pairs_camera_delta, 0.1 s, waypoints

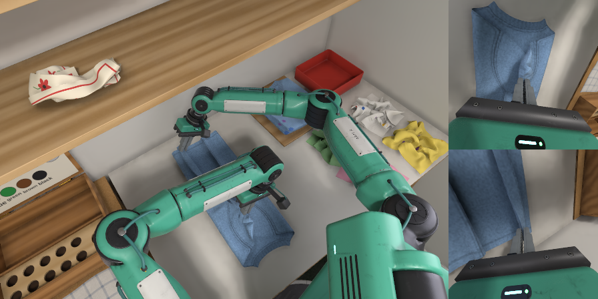R -148 -7 1115, -39 73 56, -76 8 -64, 4. L 64 178 922, -18 68 71, -83 28 -48, 3. Base. Camera 938, -7 -58 -81

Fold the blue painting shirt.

R: position x=+11 y=-1 z=+9 rotation rx=-0.6 ry=-0.9 rz=+0.7 grip=-2 | L: position x=+25 y=+0 z=+27 rotation rx=-0.6 ry=-0.5 rz=+0.4 grip=-1 | base forward=+0 left=+0 turn_left=+0.0
